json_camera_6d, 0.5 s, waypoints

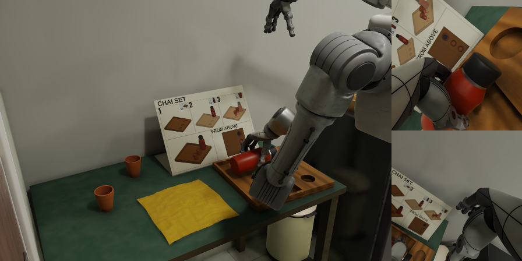R 291 -348 1208, 2 92 40, -45 -35 82, 104, tips 9 -10 133, 25 112 135, 7 113 135, -11 113 131. L 229 116 1354, -24 93 27, 43 35 -83, 62, tips 12 -12 134, 25 -88 136, 7 -91 136, -12 -93 131. Base. Camera 722, -2 -91 -40
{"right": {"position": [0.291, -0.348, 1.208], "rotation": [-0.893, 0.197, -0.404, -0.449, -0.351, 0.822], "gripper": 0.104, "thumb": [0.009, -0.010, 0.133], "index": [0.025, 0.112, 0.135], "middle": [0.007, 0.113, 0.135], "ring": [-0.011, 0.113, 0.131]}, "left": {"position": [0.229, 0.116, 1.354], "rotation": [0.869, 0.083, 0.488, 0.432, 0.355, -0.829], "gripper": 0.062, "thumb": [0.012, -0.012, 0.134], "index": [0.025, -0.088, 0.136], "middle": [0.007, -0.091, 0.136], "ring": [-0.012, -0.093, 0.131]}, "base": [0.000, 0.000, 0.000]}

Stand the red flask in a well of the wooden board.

{"right": {"position": [0.292, -0.348, 1.207], "rotation": [-0.893, 0.197, -0.403, -0.449, -0.352, 0.821], "gripper": 0.104, "thumb": [0.009, -0.010, 0.133], "index": [0.025, 0.112, 0.135], "middle": [0.007, 0.113, 0.135], "ring": [-0.011, 0.113, 0.131]}, "left": {"position": [0.247, 0.077, 1.337], "rotation": [0.901, -0.121, 0.418, 0.432, 0.358, -0.828], "gripper": 0.047, "thumb": [0.015, -0.047, 0.127], "index": [0.023, -0.069, 0.133], "middle": [0.007, -0.078, 0.134], "ring": [-0.011, -0.087, 0.131]}, "base": [0.000, 0.000, 0.000]}
